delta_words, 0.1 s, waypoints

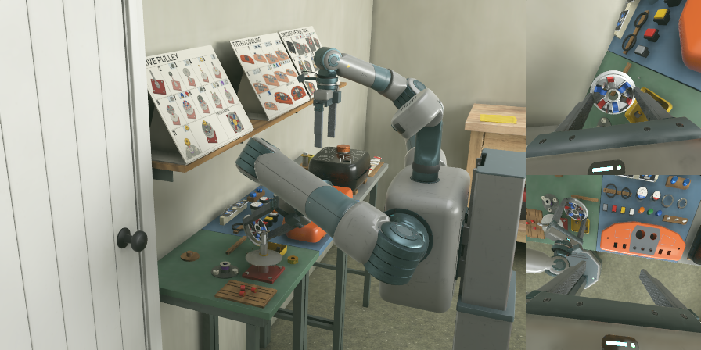R 206 478 1846, 0 100 0, 40 0 92, 128. L -12 746 1722, -75 58 32, 66 66 36, 94. Camera 1632, 0 31 95, 100 0 0

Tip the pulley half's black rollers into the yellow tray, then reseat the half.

R right 1 up 1 tipaway 0 L right 1 tipnear 2 cw 3 tipleft 7 close 10
